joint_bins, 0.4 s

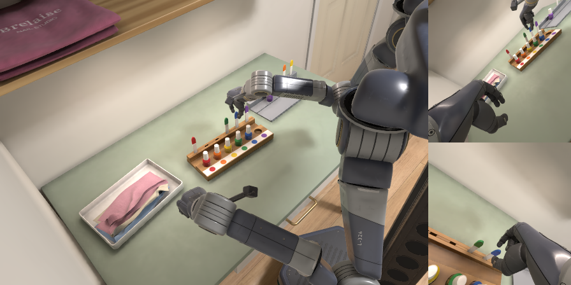R joints 6 28 -41 86 -18 -86 58, 552 -108 111, 7 -5 -100, 90 -44 9, 12, tips 15 28 124, 15 66 125, 6 44 73, -10 41 65, -22 40 58. L joints 106 40 -82 108 69 -76 -39, 394 349 158, 8 -4 -100, -86 50 -9, 21, tips 15 -28 124, 23 -65 125, 6 -65 125, -10 -40 66, -21 -39 59. Torso joints 615. Base. Camera 64 702 895, 43 -57 -70, -84 -53 -8

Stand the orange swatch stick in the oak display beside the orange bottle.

126 134 131 136 132 116 123 31 128 128 128 128 128 128 128 128 129 128 127 128 129 128 129 128 128 128 128 128 128 128 57 128 128 128 128 128 128 128 128 128 128 128 128 128 128 128 128 128 128 128
